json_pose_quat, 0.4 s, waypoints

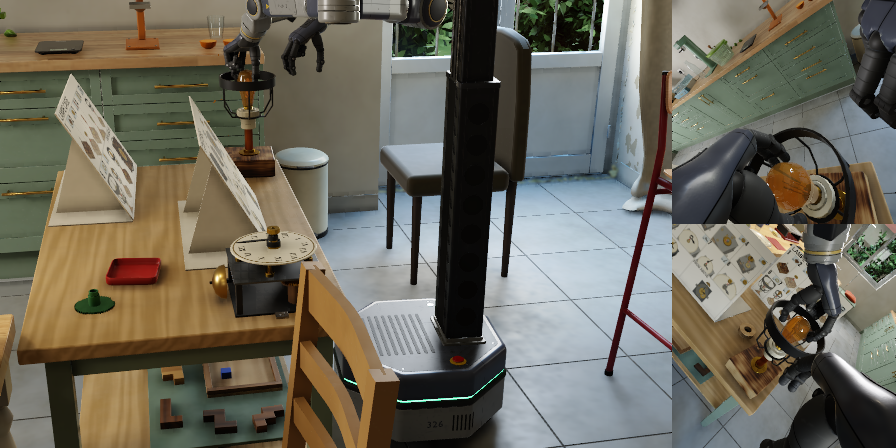R 341 -38 1061, 0 0 -100, 94 35 0, 64, tips 15 7 125, 24 86 125, 6 86 125, -10 40 66, -22 39 59. L 504 42 1053, -1 0 -100, -48 88 0, 60, tips 15 -9 124, 24 -84 126, 6 -84 125, -10 -40 63, -22 -39 57. Base. Camera 577 2427 1576, -12 -92 -36, -99 13 1
{"right": {"position": [0.341, -0.038, 1.061], "rotation": [0.002, -0.571, -0.821, 0.000], "gripper": 0.064, "thumb": [0.015, 0.007, 0.125], "index": [0.024, 0.086, 0.125], "middle": [0.006, 0.086, 0.125], "ring": [-0.010, 0.040, 0.066], "little": [-0.022, 0.039, 0.059]}, "left": {"position": [0.504, 0.042, 1.053], "rotation": [0.003, 0.249, -0.968, -0.001], "gripper": 0.060, "thumb": [0.015, -0.009, 0.124], "index": [0.024, -0.084, 0.126], "middle": [0.006, -0.084, 0.125], "ring": [-0.010, -0.040, 0.063], "little": [-0.022, -0.039, 0.057]}, "base": [0.000, 0.000, 0.000]}

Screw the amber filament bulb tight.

{"right": {"position": [0.341, -0.039, 1.061], "thumb": [0.014, 0.007, 0.125], "index": [0.023, 0.086, 0.125], "little": [-0.021, 0.039, 0.059]}, "left": {"position": [0.504, 0.041, 1.053], "rotation": [0.003, 0.500, -0.866, -0.002], "index": [0.023, -0.084, 0.126], "ring": [-0.010, -0.040, 0.066], "little": [-0.022, -0.039, 0.058]}}
